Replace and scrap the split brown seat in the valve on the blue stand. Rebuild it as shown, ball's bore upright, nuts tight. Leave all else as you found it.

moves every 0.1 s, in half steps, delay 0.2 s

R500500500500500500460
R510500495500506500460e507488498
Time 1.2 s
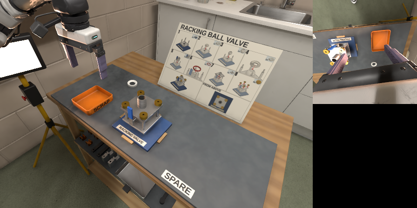C543 R456573358500600500413500550110e379551388

R528502488500514500460e515468495
R553510478500524500500e532448492
R572524469500534500500e558456496
R585534464500540500460e581484507
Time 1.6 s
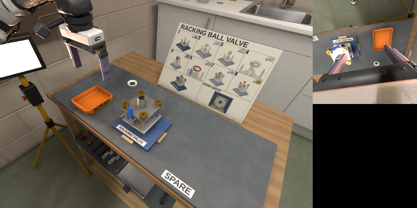C543 R462574356500600500418499558096e382545387

R589540463499542499460e597508511
R578542469499538499465
R557538477500530497500
R533526485501518499500
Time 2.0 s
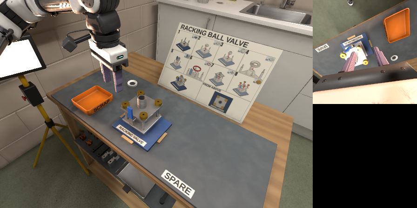C543 R477580349499600500436500577046e396543388

R514512494501508499500
hold
hold
R500504500
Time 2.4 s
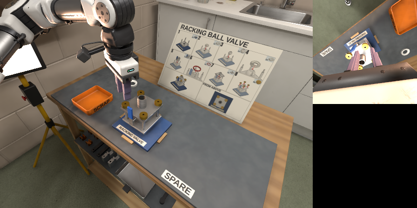C543 R483585347500600501445499583032e406546389

R500524500
R499546501
R499552501
R500544500
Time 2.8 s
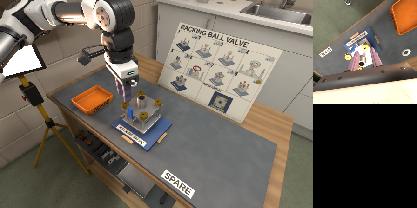C543 R483588347500600500445500583032e405547389

R500524500
R500508500
hold
hold
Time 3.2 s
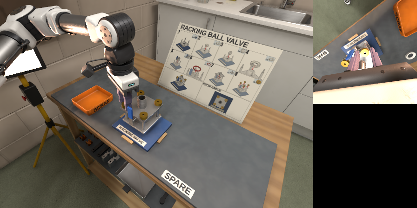C543 R483596347500600500445500583032e405551390

R500500500500500500468
hold
hold
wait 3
R500500500499474501500
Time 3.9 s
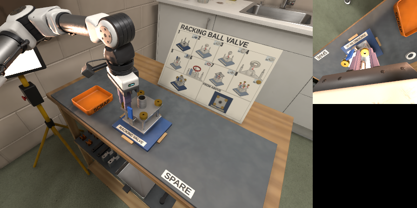C543 R483596347500600500445500583023e405551390

R500500500499426501500
R500500500500390500500
R500500500500378500500
R499500501500378500500
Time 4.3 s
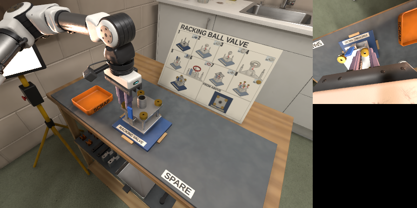C543 R483596347500600500420500560023e404549390

R499500501500378500500e493472490
R499500501500404500500e497494497
R499500501500450500500
hold
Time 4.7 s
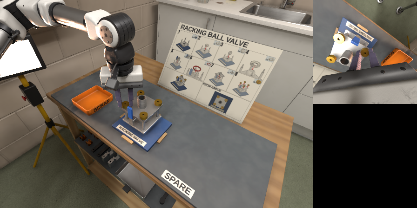C543 R483596347501600500404500471023e402541388

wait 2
R499500501500502500515
R499500501501502501504
R493500510
R482500525
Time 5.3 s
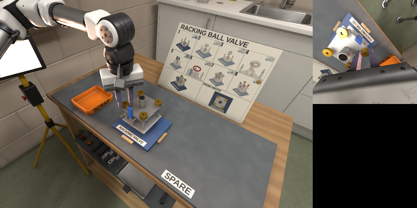C543 R483596347501600500406501465023e402541388

R483500533
R502500521500500500500
R521500489
R529500451
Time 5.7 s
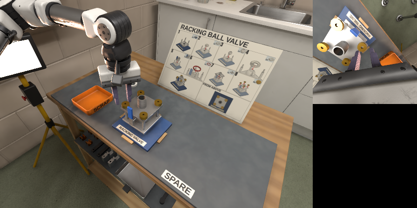C543 R481596352500600500406500465027e398542388

R520498440
R506498462
R486500503499500499500
R472500548
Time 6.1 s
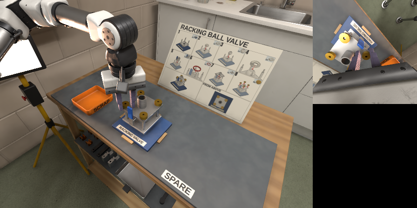C543 R485596343500600500406500465027e405540387

R477500560
R493500540
R515500495
R529500451
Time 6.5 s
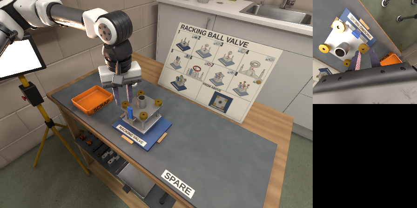C543 R481596352500600500406500465027e398542388

R522500441
R506500462
R483500503
R472498548
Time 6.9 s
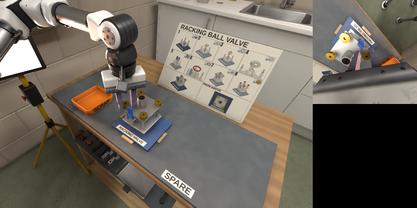C543 R485596343500600500406500465027e406540387

R478498562
R493500540
R515500495
R529500451
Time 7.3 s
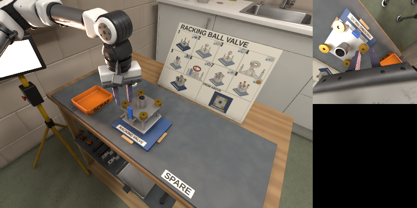C543 R481596352500600499406500465027e398542388

R521500443
R506500462
R483500503
R472498548
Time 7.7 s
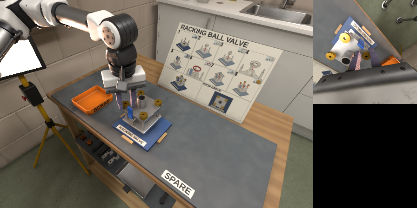C543 R485596343500600500406500465027e405541387

R478498562
R493500540
R515500495
R529500451
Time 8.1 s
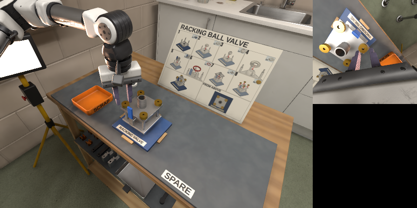C543 R481595351501600500406500465027e399542388

R521500443
R506500462
R485500502
R472498548
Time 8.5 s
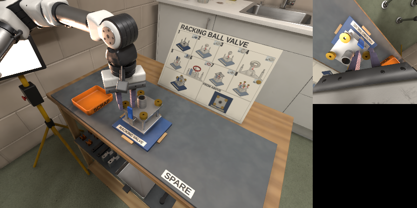C543 R485596343500600500406500465027e405541387

R472498559
R479500535
hold
hold
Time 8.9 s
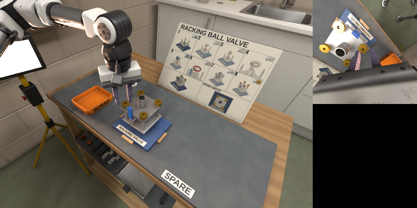C543 R480595351501600499406500465027e398542388

hold
R509500503
R518500501
R527500471
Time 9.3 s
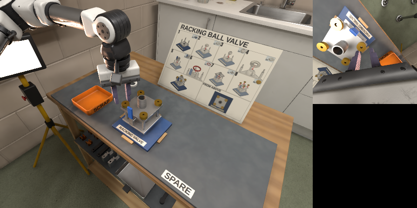C543 R481595351500600500406500465027e398542388

R526498442
R515498449
R495500479
R477500525
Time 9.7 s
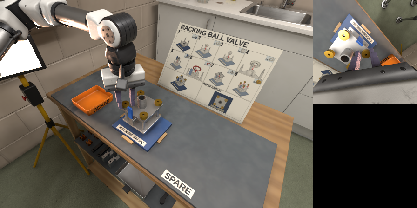C543 R485595343500600500406500465027e406540387

R472498559
R482498554
R504500523
R525500474
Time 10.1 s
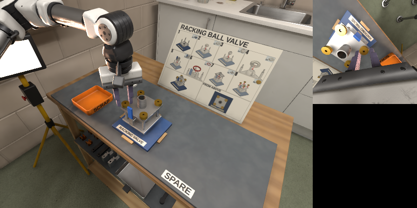C543 R482595350500600500406500465027e400542388

R528500441
R515500446
R495500479
R475500526
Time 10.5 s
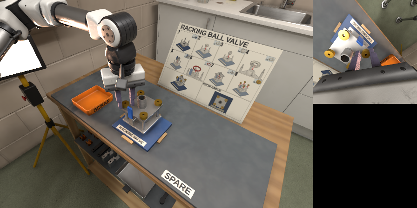C543 R485595344500600500406500465027e404541387

R472498559
R484500553
R504500523
R525500474
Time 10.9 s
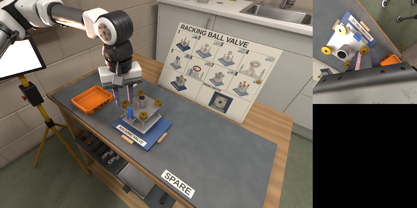C543 R482595350501600500406500465027e400542388

R528500441
R514500447
R495500479
R477498528
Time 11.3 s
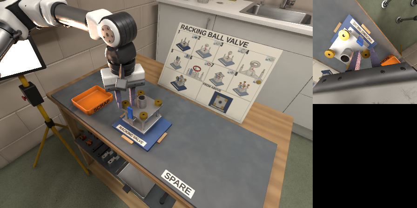C543 R485595343500600500406500465027e406541387

R472498559
R484500553
R504500520
R525500474
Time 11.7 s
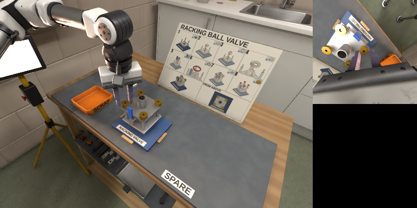C543 R481595351501600499406501465027e398543388

R529500442
R515500449
R494500480
R475500526
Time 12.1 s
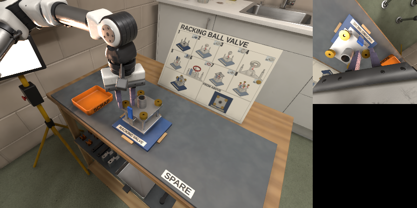C543 R485595343500600500406500465027e406541387

R472498559
R486500550
R502502521
R514502488
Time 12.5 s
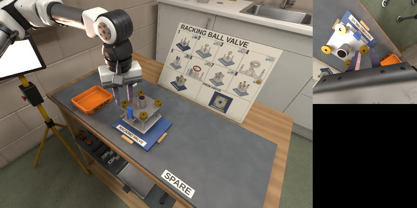C543 R481595350501600500406500465027e400542388

R509500470
R503498476
R501500490
hold
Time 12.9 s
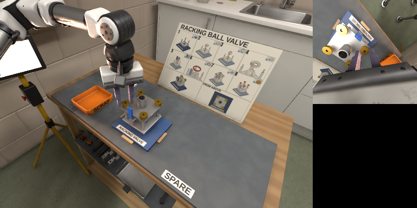C543 R483595347500600500406500465027e402542388

hold
R500500500500500500492
hold
hold
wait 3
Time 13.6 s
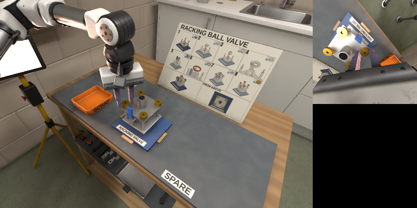C543 R483595347500600500406500465024e402542388

R500500500500492500500
R501500499500450500495
R500498500500406500500e500492497
R500498500500382500500e501504501
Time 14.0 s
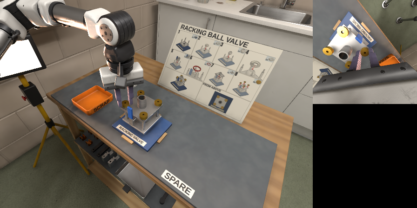C543 R483595347500600500412500452024e402540387

R500498500500378500500e501504501
R500496500500378500500e501504501
R500494500500386500500e499498499
R500498500500426500500
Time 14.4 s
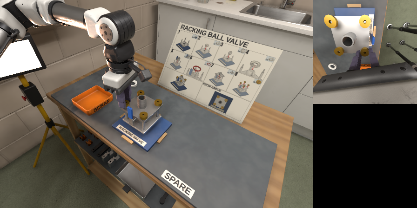C543 R483595347500600500469500405024e402540387

hold
R500500500500496500500
hold
R500498500
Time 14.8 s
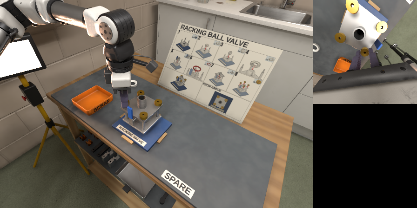C543 R483594347500600500513500401024e402539387

R500488503
R500478511500502500500
R495484531500506500500
R493496554500508500500
R490516578500512500500
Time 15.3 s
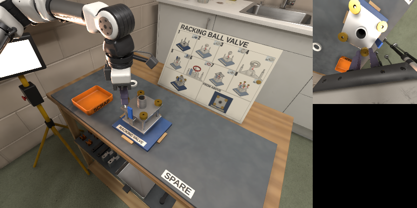C543 R483591349500600500512500401024e401539387

R489532591500514500500
R488550592500516500500
R488560590501516501500
R490572581501516501500
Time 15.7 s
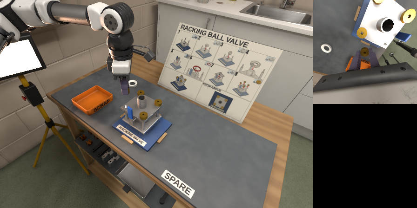C543 R481597368500600499501499400024e393546389

R493582567501516499500
R495584547501516499500
R497578530501514499500
R499558513500508500500
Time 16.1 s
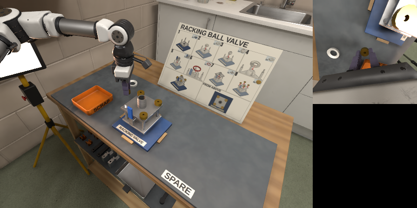C543 R479612381500600500491500400024e390554391

R499538504500504500500
R500518500
Re499512501
hold
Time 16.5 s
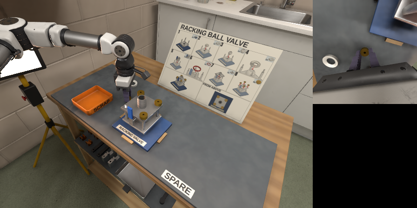C543 R479622384500600500485500401024e389561392

hold
R500500500
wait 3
R500500500500500500515
R500500500500500500509
hold
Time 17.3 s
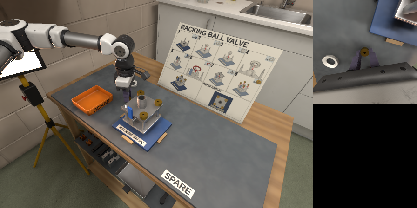C543 R479622384500600500485500401024e389562392

hold
hold
R500486500500504500500
R501468499500510500500
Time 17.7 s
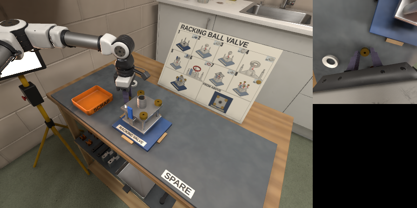C543 R479623384500600500485500401033e389562392

R505444494500518500500
R510424490500530500500
R518412481500538500500
R529410472500540500500
